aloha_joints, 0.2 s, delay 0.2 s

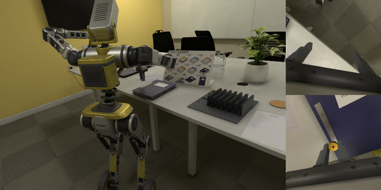R joints 68 20 -73 92 69 -99 -75, 445 -51 98, 0 0 -100, -62 -79 0, 23. L joints -22 124 29 116 120 -79 38, 364 301 275, 0 0 -100, 0 100 0, 110. Torso joints 368. Base. Camera -817 -524 548, 85 33 -40, 31 -94 -10
[-0.378, 2.158, 0.505, 2.031, 2.086, -1.387, 0.669, 1.00, 1.181, 0.353, -1.275, 1.608, 1.208, -1.727, -1.304, 0.21, 0.368, 0.000, 0.000, 0.000]

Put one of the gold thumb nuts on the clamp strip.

[-0.378, 2.158, 0.505, 2.031, 2.086, -1.387, 0.669, 1.00, 1.149, 0.351, -1.295, 1.584, 1.175, -1.686, -1.320, 0.00, 0.368, 0.000, 0.000, 0.000]
